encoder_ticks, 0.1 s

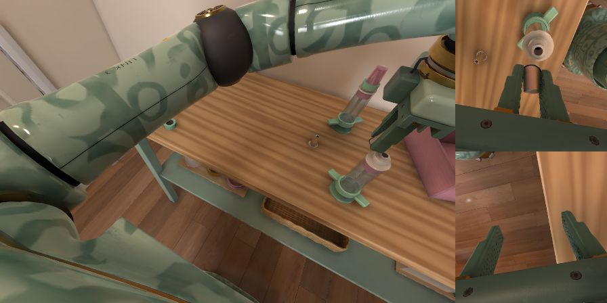R joints 114 85 -96 135 -123 113 -78, 363 -351 102, 0 0 -100, 100 -1 0, 70. L joints 104 -8 -71 73 138 -139 -136, 481 -95 186, 1 1 -100, -100 -2 -1, 20. Torso joints 231. Base. Head 29 54. Camera 177 35 435, 51 28 -81, 48 -88 0
3342,3020,950,3580,645,3335,1166,70,3235,1954,1239,2873,3620,464,506,20,231,0,0,2048,2373,2666

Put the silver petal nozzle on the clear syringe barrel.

3342,3020,950,3579,645,3335,1165,70,3234,1940,1240,2859,3614,465,503,0,231,0,0,2048,2372,2666
